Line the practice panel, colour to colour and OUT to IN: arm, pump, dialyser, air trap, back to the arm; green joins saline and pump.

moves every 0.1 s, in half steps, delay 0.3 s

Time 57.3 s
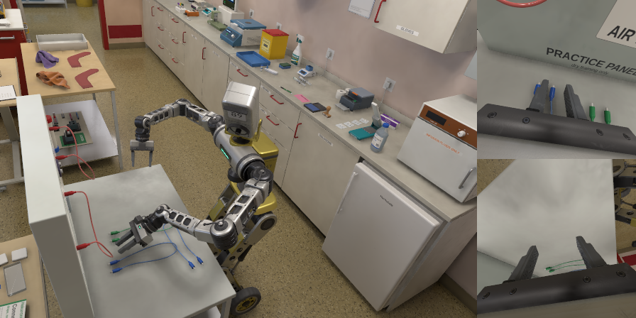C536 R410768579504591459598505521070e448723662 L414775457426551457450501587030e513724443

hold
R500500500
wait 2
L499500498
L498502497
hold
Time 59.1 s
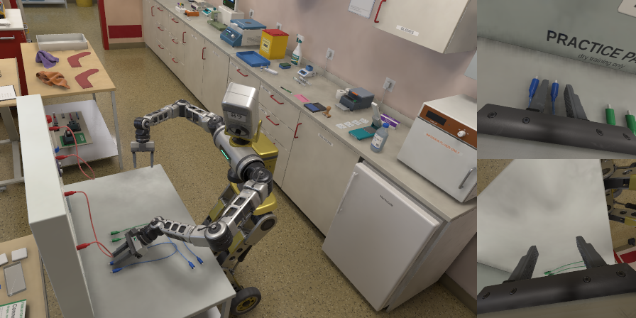C536 R411769580508591460598500519070e448724661 L410788455425551457450500587030e509732447

L498500501
L498500501502500499470
hold
L500500500500500500500
hold
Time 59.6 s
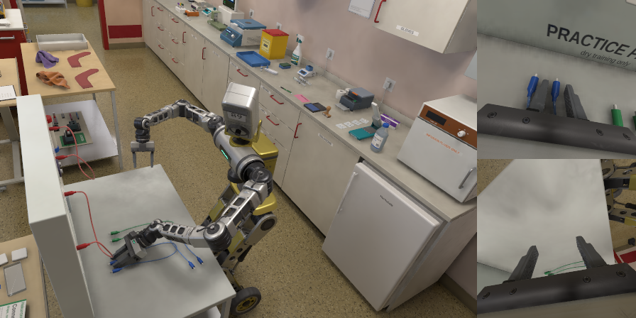C536 R411769580508591460598500519070e448724661 L408791454425551457450500587030e508734448

hold
hold
L507486503
L517468508
L532446514
L546430519
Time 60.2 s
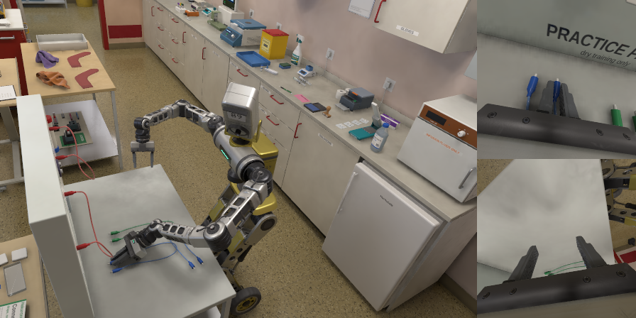C536 R411769580508591460598500519070e448724661 L409791454426551457450500587012e508734448

R499500498 L555414521504500502500
R499500494 L557404521509500504500
R498498489 L557398521513500506500
R498498485497500499500 L556396520514502508500e555452478
R499498482e495496496 L552394520514502508500e556450480
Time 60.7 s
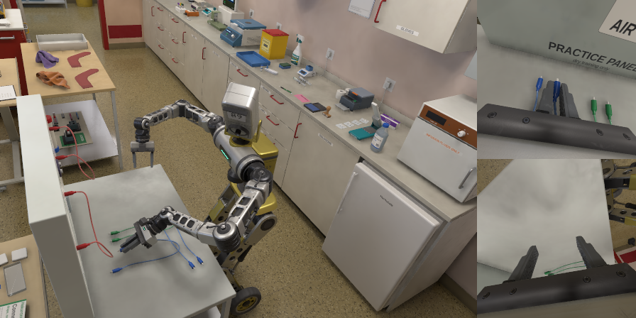C536 R411769580508591460598500519070e447724661 L420772459425551459451497587012e516726442

R499498479497500499500e491508489 L548392518517500508500e553454487
R498498480 L544390515518500510500
R498500480498500501500 L543384516518502510500
R498498480 L541380517520502509500
R499498482497500499500 L540380516521502511500
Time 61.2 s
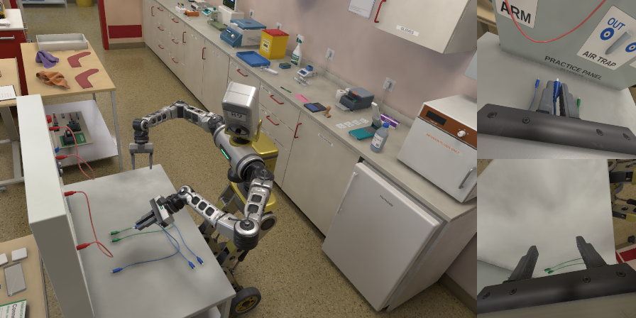C536 R411769576508591458598500520070e445725659 L433747464421551466452483586012e531713436

R499500482 L539382514521502511500
R498500480497500499500 L539382514521502511500
R498500480 L536380513521502511500
R499500479497500499500 L536380513521502511500e521464508
R500500481 L533380513520502509500e512462509
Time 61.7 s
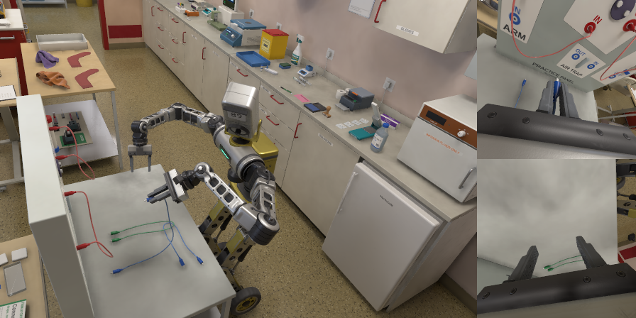C536 R410768570509590457598500520070e443727656 L446711468415548478457461581012e544704435

R499500482 L531380512518502510500e502464511
R498500480498500501500 L522386510518502510500e493464511
R498500480497500499500 L517390508518500510500e487462513
R499500482497500499500 L507396508517500508500
R499502482 L495404510514502508500
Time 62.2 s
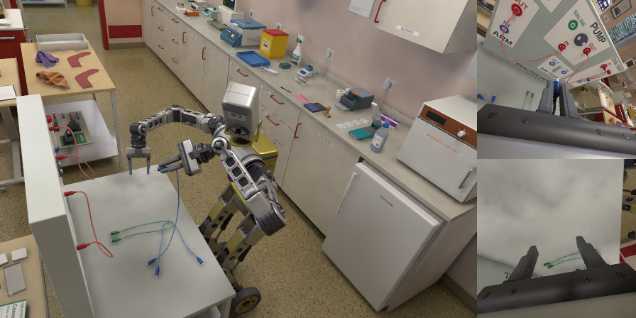C536 R410769565509589455598500520070e440728652 L455678472410542488463443573012e549695437

R500502481498500501500 L474416523511502507500
R500502481497500499500 L456428536509500506500
R500502481 L438444549505500504500
R500504481 L427458556e437448547
R499504482498500501500 L423474558
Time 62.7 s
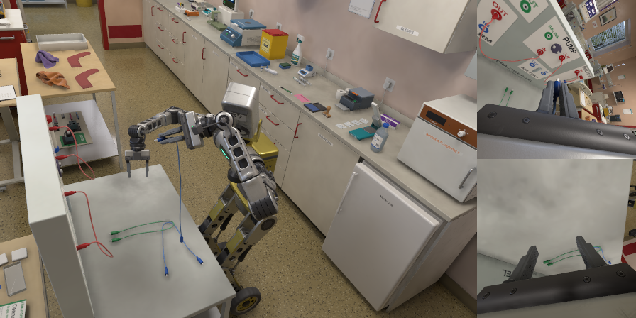C536 R409769559509588453598500520070e438730649 L453652476408538494468431564012e541683442

R499502482 L425488562
R500504481 L424502560
R500504481499500498500 L424512560
R500504481 L424522560
R501506483497500499500 L426528559e450492544
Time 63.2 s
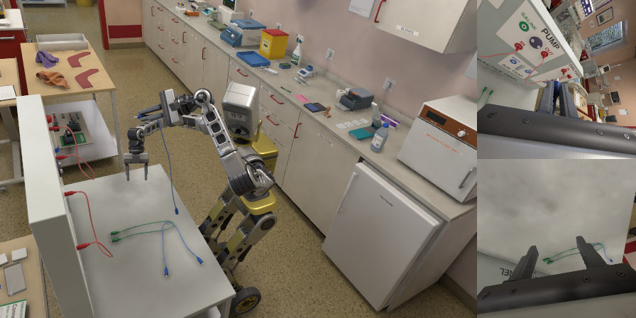C536 R409770555509587452598501520070e436731645 L435643491407537495469429564012e524671454

R501506483 L428538558
R501506483 L433546555
R501508483 L446552542
R501508483 L464552529
R502506485 L482546516
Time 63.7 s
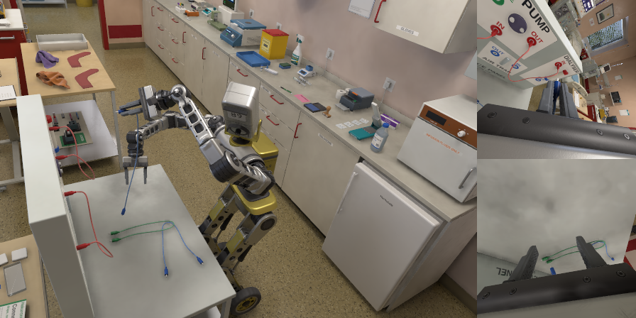C536 R410771549510587451598500520070e435733641 L413651509407537495469430564012e508669467

R503506489 L494540506
R502504492 L500528500
R501502495 L500518500
L500510500
hold
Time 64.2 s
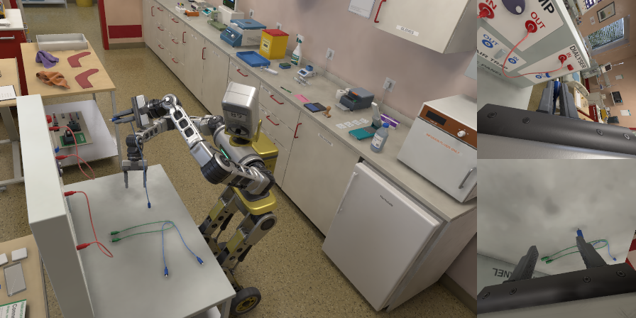C536 R410773545510587451598500520070e433734638 L406664514407536495469429564012e502673469

hold
hold
hold
hold
hold
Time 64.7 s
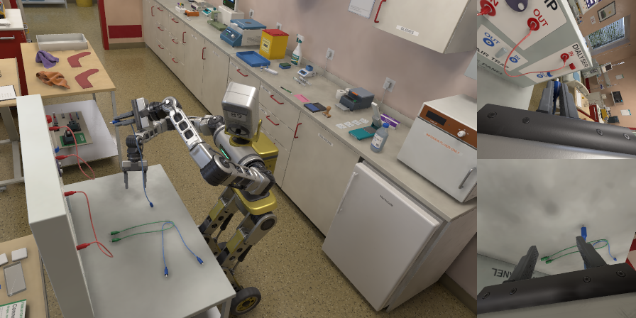C536 R410773545510587451598500520070e433734638 L406666514407536495469429564012e501674468

R522516498508490493500
R545532494515482486500
R552538485516480483500
R552536478514482485500
R551538472513484487500
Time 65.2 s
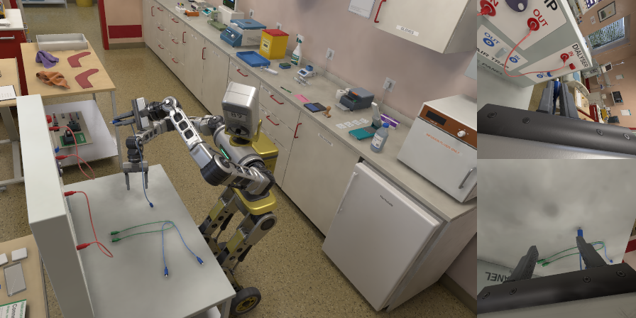C536 R413776545515588455597496524070e433734636 L406666514407536495469429564012e501674468

R548538467512486488486
R539532472509490492500
R528522481506494494474
R517514485502496496500
R509508488502498499492
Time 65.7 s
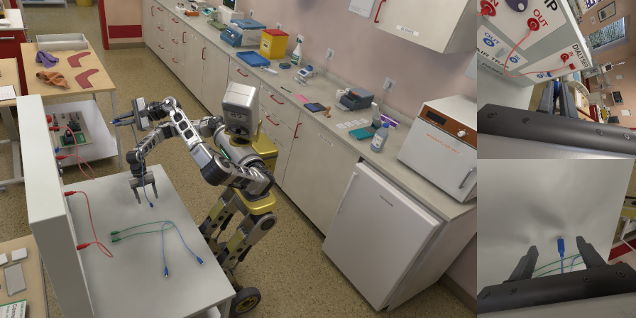C536 R427786537533590470590480538057e430739624 L406666514407536495469429564012e501674468

R505504490
R502502492500500500464
hold
hold
hold
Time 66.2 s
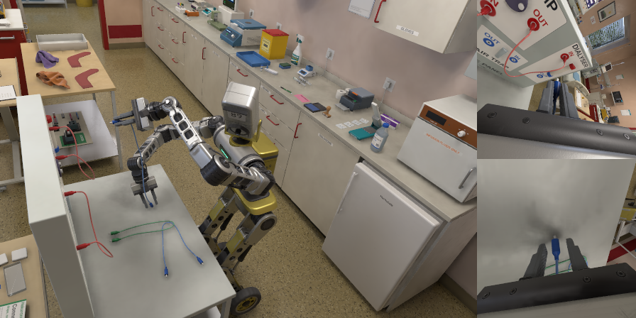C536 R430789534535590473589477539021e430741619 L406666514407536495469429564012e501674468

hold
hold
hold
R497486502499498505500 L501508502505498501500
R490470503498492513500 L505518504510498505500
R477454505497482525500 L510538508517500508500e508518474
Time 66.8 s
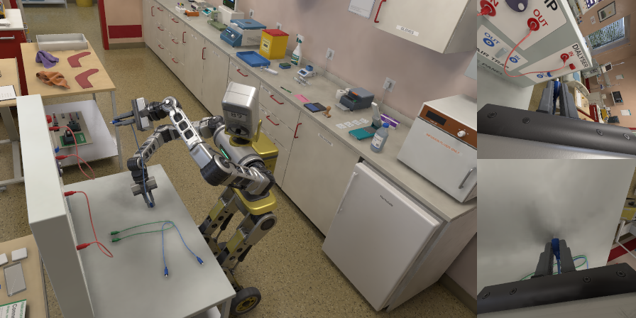C536 R430789533535590473589477539012e430741618 L406666514407536495469429564012e501674468

R463444508496472540500 L513558511523498512500
R451440511496468547500 L513574511525498515500
R443440511495466550500 L512584512527498514500
R438444510495466550500 L506590510527498514500
R435446509495466550500 L502592508528498516500
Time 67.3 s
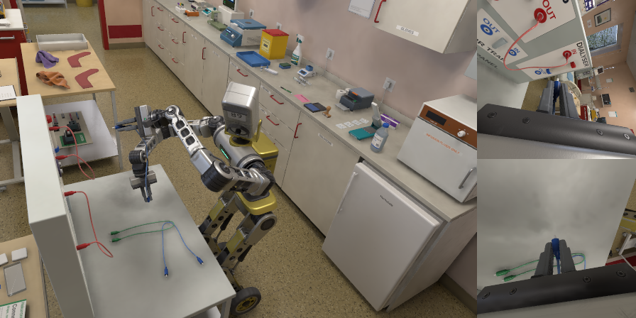C536 R426780535521594474586495551012e428735619 L408674516405531498473420554012e502679463

R434446507493466551500 L497594502528498516500
R431446506493466551500 L491594496527498514500
R429448506495466550500 L481592493527498514500
R426448505495466550500e505478532 L471588487524498513500e490590495
R422446503493466551500e506486522 L460584480522498513500e496582500
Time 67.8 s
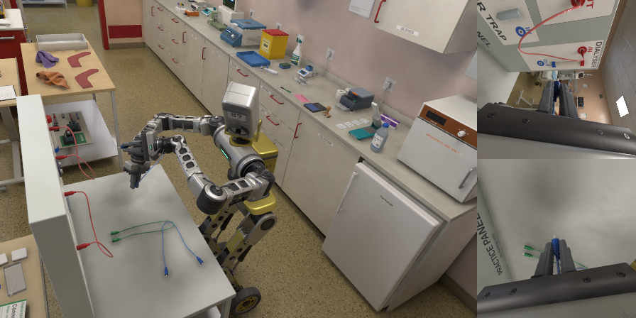C536 R409764537484594470558533575012e427726624 L409698518401517502485406530012e500698455

R421446501493464551500e509488530 L451576473521498511500
R417446499495464550500e508494525 L440568466518498510500
R411444496495466550500e507500519 L432558462514498508500
R406450492494468548500e503500510 L427546457508500505500
R404452488494470544500 L421536454504500502500
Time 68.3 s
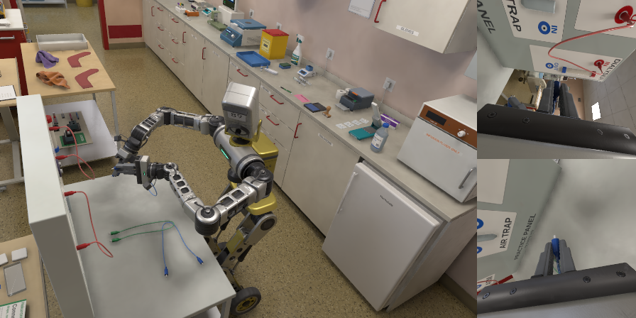C536 R388749538455577455509554584012e429721632 L400722514400505503495400508012e498722454

R403456482495476534500 L417524452
R404464476496484524500 L420514453
R416478474498492513500 L432508457
R435488474 L445502468
R457494479 L463496478
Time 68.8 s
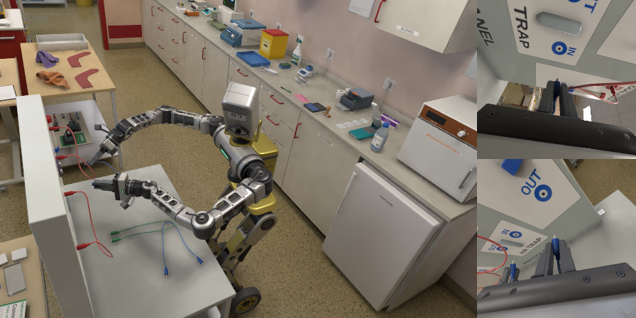C536 R362735536443553437463552577012e428721632 L379735502400500502500400500012e494733460

R476498484 L477494486
R490500492
L497498499
hold
hold
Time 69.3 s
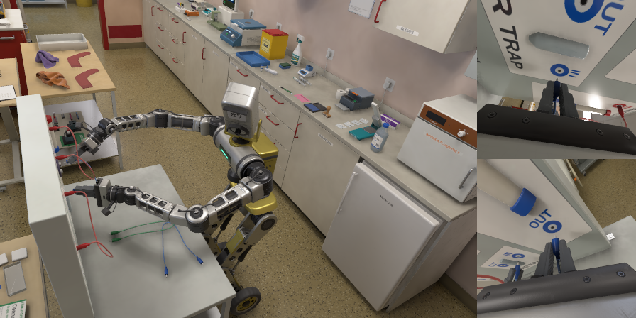C536 R346732530443549435457550575012e425720618 L366736494400501502499400500012e489733468

hold
hold
R491500494 L491498494
R484500489 L484498489
R486500488 L485500490501500502500
